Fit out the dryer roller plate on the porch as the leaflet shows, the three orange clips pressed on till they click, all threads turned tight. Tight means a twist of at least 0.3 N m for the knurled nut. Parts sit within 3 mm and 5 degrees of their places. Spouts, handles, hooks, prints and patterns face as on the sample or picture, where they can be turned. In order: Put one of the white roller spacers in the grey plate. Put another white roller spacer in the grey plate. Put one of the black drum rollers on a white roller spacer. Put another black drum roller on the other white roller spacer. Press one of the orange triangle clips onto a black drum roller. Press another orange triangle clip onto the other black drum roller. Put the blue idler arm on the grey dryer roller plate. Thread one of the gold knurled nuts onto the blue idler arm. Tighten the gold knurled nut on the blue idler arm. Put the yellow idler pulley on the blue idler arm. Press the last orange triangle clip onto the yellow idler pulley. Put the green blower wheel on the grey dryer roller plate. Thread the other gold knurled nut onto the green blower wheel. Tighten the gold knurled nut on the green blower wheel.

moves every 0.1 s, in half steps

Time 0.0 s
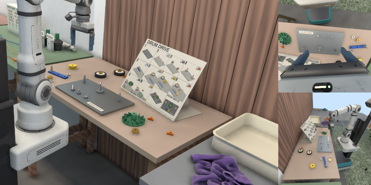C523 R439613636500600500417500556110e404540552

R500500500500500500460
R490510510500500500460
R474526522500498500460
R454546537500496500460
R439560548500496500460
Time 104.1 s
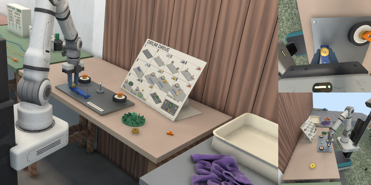C523 R428670645500600500570500571028e412544585

hold
R500500500500514500500
hold
hold
R500500500500508500516
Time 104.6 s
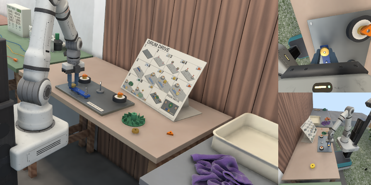C523 R428670645500600500574500568028e412544585

hold
hold
hold
hold
hold
hold
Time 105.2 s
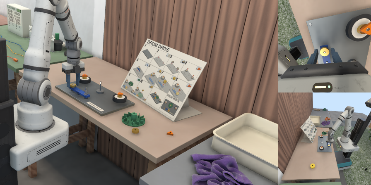C523 R428670645500600500576500565044e412544585

hold
R498474509500502500523
R495452522
R488446552501504498500
R484460583500504500500
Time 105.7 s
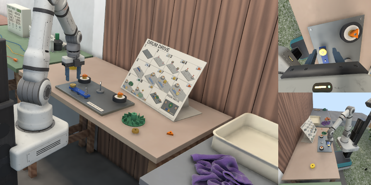C523 R427663650500600500577500564054e411544583

R479480604500506500500
R478496609
R476504610500506500500
R478506611502506501500
R478508611502506501500
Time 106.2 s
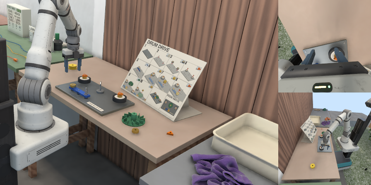C523 R421661680500600499580500560067e411551602

R478506609502504501500
R476506610501506498500
R478506611501506498500
R476508610502506501500
R479508610502506501500
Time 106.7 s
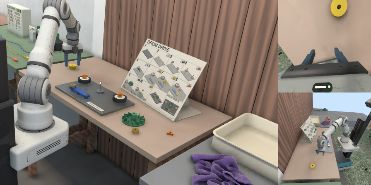C523 R415663708500600499583501556067e410565622

R478506609
R476506610501504498500
R478510609503506500500
R480514603502506501500
R485520581502504501500
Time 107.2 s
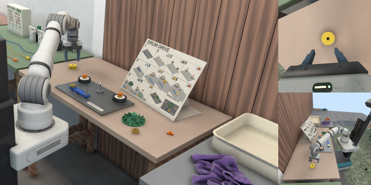C523 R410665735500600499585501552067e408589642

R488522558
R494514529501502498500
R498504512
hold
hold
hold
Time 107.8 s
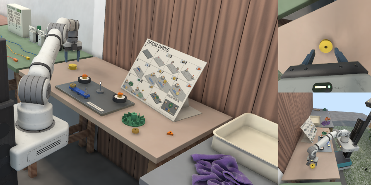C523 R409668740500600500586500551067e407601648

hold
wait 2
R502522504
R504544508
R504558508
R502548504
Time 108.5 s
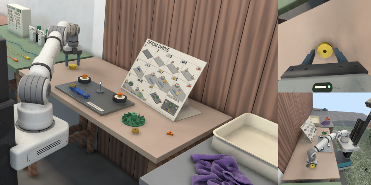C523 R409676742500600500586500551067e407605650

R501530498
hold
hold
hold
hold
R500500500502500501460
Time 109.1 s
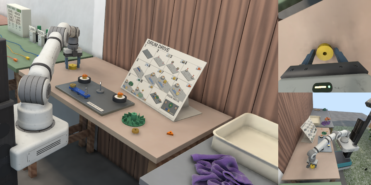C523 R409679742500600500586500551067e407606650

R500500500502500501460
R500498500500500500460
R499498502500500500460
R499500502500500500460
R500500500500500500490
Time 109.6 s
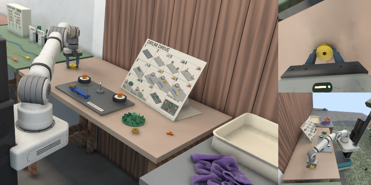C523 R409679742500600500586500551052e407606650

R501500498500500500490
R501500498500500500490
hold
hold
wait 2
R501472493
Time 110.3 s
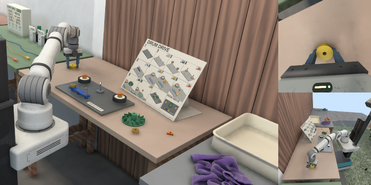C523 R410679742500600500586500551052e407606650

R505446481
R515428453
R527438424
R533452400
R537468390
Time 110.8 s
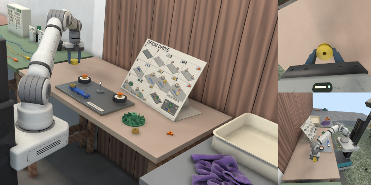C523 R415665725500600501586500551052e409583638

R536480387
R539482387
R538482386
R539482387
R536484387
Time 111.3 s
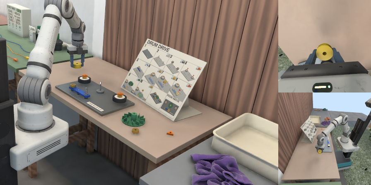C523 R425661697500600501586500551052e413561617

R539484387
R539482387
R539482387
R538482388
R538482388
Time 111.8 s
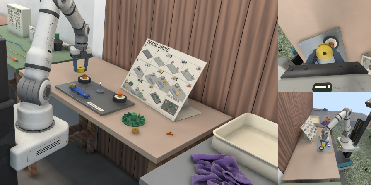C523 R433657671500600501586500551052e415548595

R538482388
R539482387
R539482387
R539484387
R538492388
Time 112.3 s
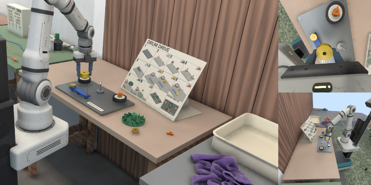C523 R444653640500600501586500551052e413541573

R537504396
R528524422
R518536453
R508530481
R502512494
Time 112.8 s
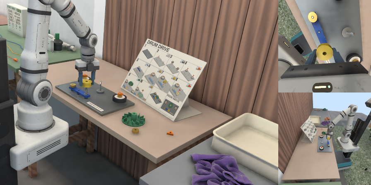C523 R448658625500600500586500551052e411540565

hold
hold
hold
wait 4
R500514500
R499526502
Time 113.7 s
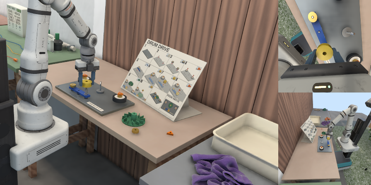C523 R448659625500600500586500551052e411540566

R499530502
R498524499
R500518497
R500512500
hold
